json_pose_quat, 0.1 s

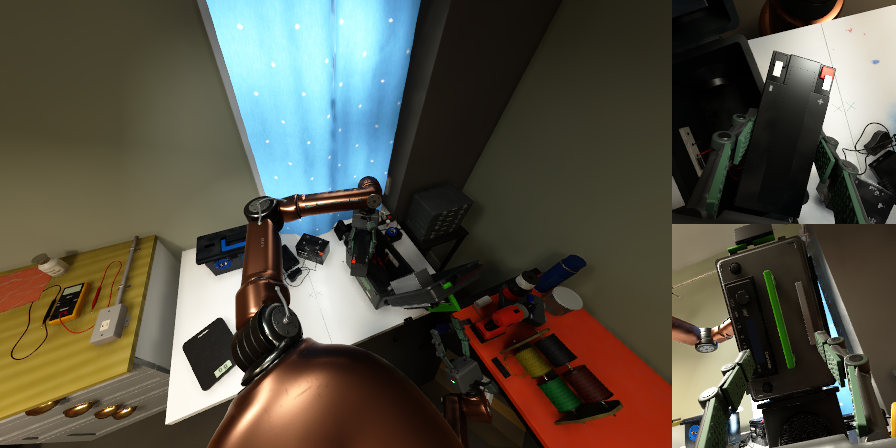R 499 4 226, 20 77 60, 97 -25 0, 80. L 485 392 272, -24 -20 -95, -64 77 0, 64. Camera 63 62 1011, 44 51 -74, 75 -66 0
{"right": {"position": [0.499, 0.004, 0.226], "rotation": [0.547, -0.353, -0.273, -0.708], "gripper": 0.080}, "left": {"position": [0.485, 0.392, 0.272], "rotation": [0.149, 0.334, -0.929, 0.052], "gripper": 0.064}}

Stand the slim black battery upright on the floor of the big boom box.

{"right": {"position": [0.497, 0.003, 0.226], "rotation": [0.547, -0.352, -0.273, -0.709]}, "left": {"position": [0.508, 0.383, 0.281], "rotation": [0.140, 0.419, -0.895, 0.063], "gripper": 0.054}}
